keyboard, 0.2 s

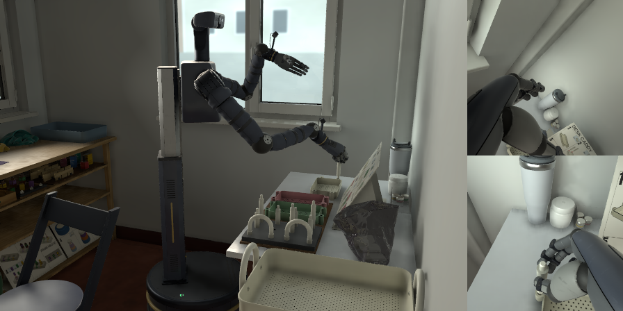R 515 551 2036, 26 84 47, 86 1 -50, 12, tips 15 35 124, 22 62 124, 4 61 122, -10 40 66, -21 39 59. L 327 107 2205, 48 33 -82, -79 -25 -56, 96, tips 15 12 123, 21 -106 124, 4 -106 125, -13 -107 122, -28 -104 102. Base. Camera 690, 0 25 97, 100 0 0

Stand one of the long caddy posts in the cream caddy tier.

R> f12 x12
